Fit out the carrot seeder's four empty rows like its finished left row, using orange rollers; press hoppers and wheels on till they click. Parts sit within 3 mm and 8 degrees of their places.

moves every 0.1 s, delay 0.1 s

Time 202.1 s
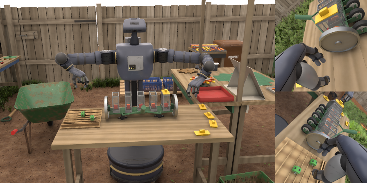C519 R400634658500600500600500507042t515518624i524575625m506575625r490540566l479539560e355604726 L591654656499600500592501540034t515478625i524429625m506429626r490460566l479461560e626609741

L547525501500514499500
L545525500500513499500e495504483
L541525500500512499500
L530522500500509500500
L518520501500506500500
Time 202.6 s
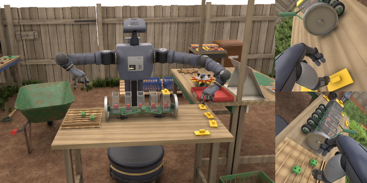C519 R400634658500600500600500507042t515518624i524575625m506575625r490540566l479539560e355605726 L615668656500600500599500517034t515478625i524429625m506429626r490460566l479461560e624612733

L508511500
L503504500
L500500500
hold
L500502500t500493500i500504500m500505500
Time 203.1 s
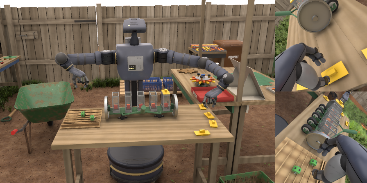C519 R400634658500600500600500507042t515518624i524575625m506575625r490540566l479539560e355605726 L618672656500600500599500513034t515478625i524429625m506429626r490460566l479461560e622614730

L500512500i500505500
L500523499t500493500i500505500m500506500
L500526499t500494500i500505500m500506500
L500523500t500494500i500505500m500506500
L500515500t500494500i500505500m500506500
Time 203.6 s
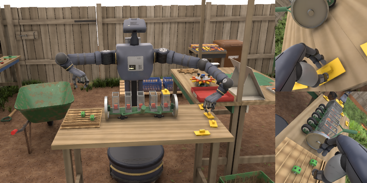C519 R400634658500600500600500507042t515518624i524575625m506575625r490540566l479539560e355605726 L618682656500600500599500513018t515469625i524436626m506437626r490460566l479461560e621617729

L500508500t500494500i500506500m500506500
Lt500499500i500506500m500501500
Lt500495498i499502499m500503498
Lt501489496i499503498m500505497r500500498l500500498
Lt502482494i499505498m500507497r500500497l501500497
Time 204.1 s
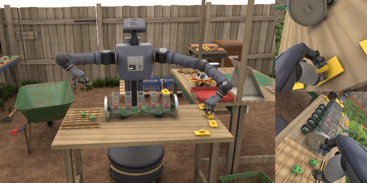C519 R400634658500600500600500507042t515518624i524575625m506575625r490540566l479539560e355605726 L618685656500600500599500513011t515466625i524440626m506440626r490460566l479461560e620619728

Lt502482494i499507498m500508497
Lr500500497l501499497
Li498508497r500500497
Lm499509496l500500498
Lr500500497l500500498
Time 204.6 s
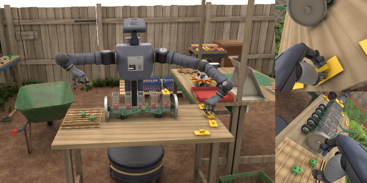C519 R400634658500600500600500507042t515518624i524575625m506575625r490540566l479539560e355605726 L618685656500600500599500513009t515464625i524440625m506440626r491460561l479460556e620619728

hold
L500499500r500500497l500499498
L499493500
L497484500r499499498l500499498
L490473500
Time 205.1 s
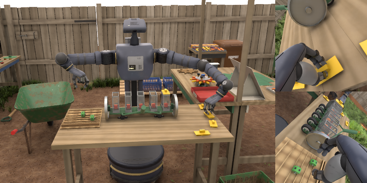C519 R400634658500600500600500507042t515518624i524575625m506575625r490540566l479539560e355605726 L618683656500600500599500513009t515464625i523440625m506441625r491460558l479459553e621619728

L481466501
L470465501500501500500r500498499l500499499e506484510
L462467501
L459468501500501500500
L458468501
